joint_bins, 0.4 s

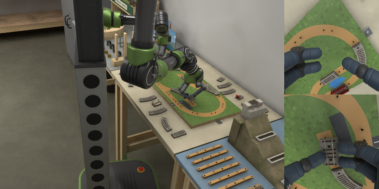R joints -48 -15 98 -34 -57 -123, 343 -15 905, 2 -1 -100, -100 -4 -2, 16, tips 0 -17 129, 12 16 131, -12 16 131. L joints -5 -37 125 -38 -72 -108, 260 271 976, 0 0 -100, 50 87 0, 28, tips 0 23 130, 12 -22 131, -12 -22 131. Torso joints 831. Base. Camera -113 -1082 1663, 17 82 -55, 98 -17 4

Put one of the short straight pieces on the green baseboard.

122 134 116 137 145 107 2 128 128 128 128 128 128 128 128 128 128 128 128 128 128 128 57 128 128 128 128 128 128 128 128 128 128 128 128 128
